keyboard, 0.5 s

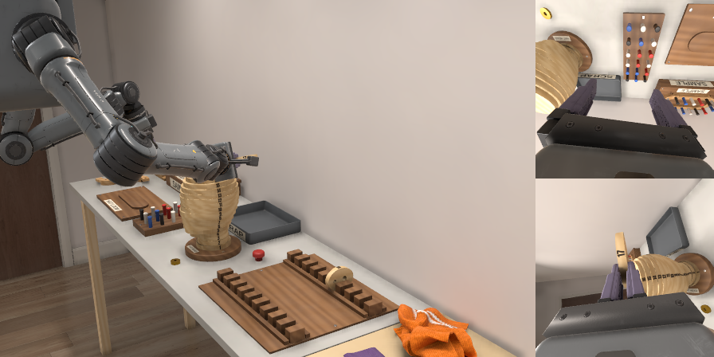R -114 509 1770, 21 26 94, 17 94 -30, 13. L -381 559 2075, 32 94 11, -33 0 94, 94. Base. Camera 818, -1 30 95, 100 4 0

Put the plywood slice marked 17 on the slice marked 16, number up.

R> a74 r2 w69 i15 j8 x13
